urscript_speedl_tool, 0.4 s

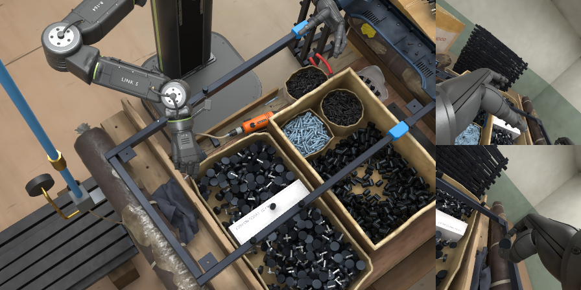R -22 1321 482, 2 94 -34, 24 -33 -91, 12, tips 13 21 104, 13 55 105, 6 37 55, -8 35 49, -18 34 45. L 286 1170 769, -54 16 -82, -83 2 55, 81, tips 13 10 103, 18 -89 104, 3 -89 105, -11 -90 102, -24 -88 86. Camera 1590, 3 92 39, 100 -3 0

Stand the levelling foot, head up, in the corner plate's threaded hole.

speedl(in_tool([-0.141, -0.098, -0.071, -0.18, 0.64, 0.17]), a=5) # right
rq_move(255) # right
set_thumb([0.000, 0.000, 0.000]) # right
set_index([0.000, 0.000, 0.000]) # right
set_middle([0.000, 0.000, 0.000]) # right
set_ring([0.000, 0.000, 0.000]) # right
set_little([0.000, 0.000, 0.000]) # right
speedl(in_tool([0.000, 0.000, 0.001, 0.00, 0.00, 0.00]), a=5) # left
rq_move(0) # left
set_thumb([0.000, 0.000, 0.000]) # left
set_index([0.000, 0.000, 0.000]) # left
set_middle([0.000, 0.000, 0.000]) # left
set_ring([0.000, 0.000, 0.000]) # left
set_little([0.000, 0.000, 0.000]) # left
